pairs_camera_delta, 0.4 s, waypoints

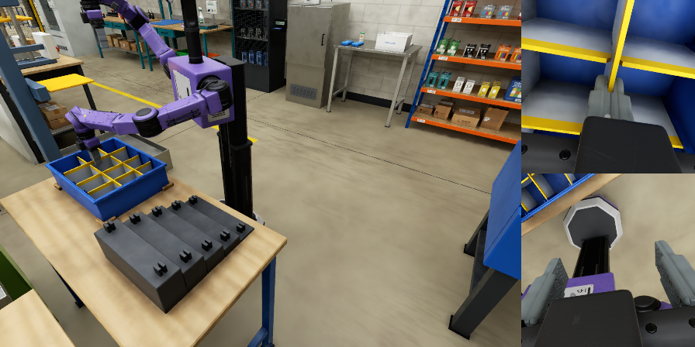R -668 -551 1172, 1 82 57, -57 -47 68, 94. L -728 -54 1238, 1 82 57, -80 -34 50, 3. Base. Camera 763, -1 -82 -57

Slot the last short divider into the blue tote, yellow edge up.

R: position x=+0 y=+0 z=+0 | L: position x=+0 y=+7 z=+5 rotation rx=+0.0 ry=+0.0 rz=+0.1 grip=-3 | base forward=+0 left=+0 turn_left=+0.0
